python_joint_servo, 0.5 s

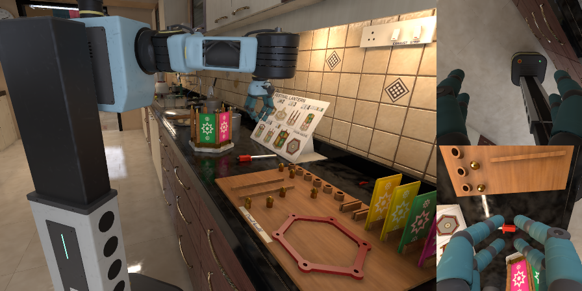R joints 102 105 -99 126 -93 89 74, 342 -429 234, 9 0 -100, -59 81 -5, 12, tips 19 -14 131, 19 14 131, -19 14 131, -19 -14 131. L joints 128 67 -106 121 113 -99 144, 378 250 360, 0 0 -100, 0 -100 0, 112, tips 19 66 131, 19 -66 131, -19 -66 131, -19 66 131. Torso joints 789. Base. Camera -524 -570 415, 89 31 -32, 33 -94 1
right.servo_j([1.777, 1.841, -1.725, 2.194, -1.620, 1.550, 1.295])
right.gripper.move(0.012)
right.move_thumb(0.019, -0.014, 0.131)
right.move_index(0.019, 0.014, 0.131)
right.move_middle(-0.019, 0.014, 0.131)
right.move_ring(-0.019, -0.014, 0.131)
left.servo_j([2.240, 1.167, -1.857, 2.116, 1.965, -1.722, 2.514])
left.gripper.move(0.112)
left.move_thumb(0.019, 0.066, 0.131)
left.move_index(0.019, -0.066, 0.131)
left.move_middle(-0.019, -0.066, 0.131)
left.move_ring(-0.019, 0.066, 0.131)
torso.move(0.789)
base.move(0.000, 0.000, 0.000)

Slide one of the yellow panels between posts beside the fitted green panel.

right.servo_j([1.787, 2.237, -1.714, 2.013, -1.699, 1.520, 1.326])
left.servo_j([2.238, 1.166, -1.859, 2.116, 1.961, -1.719, 2.514])
torso.move(0.790)
